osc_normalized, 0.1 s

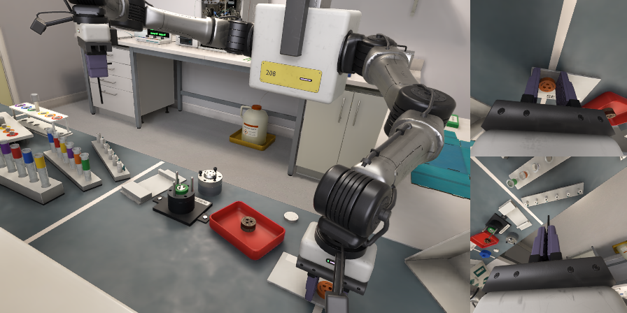R 602 -270 239, 0 0 -100, -44 -90 0, 3. L 702 335 19, 0 0 -100, 4 -100 0, 30. Base. Camera 1070 363 414, -78 -43 -46, -51 86 6

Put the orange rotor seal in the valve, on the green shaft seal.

[0.000, 0.000, 0.000, 0.000, 0.000, 0.000, 1.00, -0.003, 0.001, 0.000, 0.000, 0.000, 0.000, 1.00, 0.000, 0.000, 0.000]
